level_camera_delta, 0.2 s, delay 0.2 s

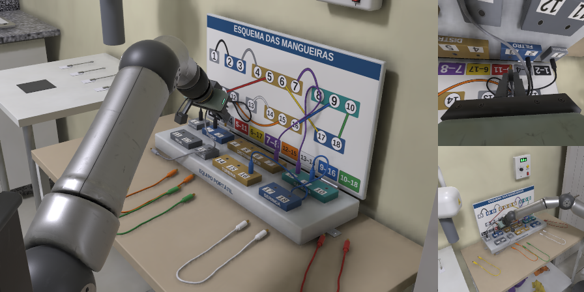R 17 519 1270, 43 71 56, -79 0 61, 10. Base. Camera 639, 0 43 90, 100 -1 0

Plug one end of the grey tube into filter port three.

R499519499502501500490 B500500500
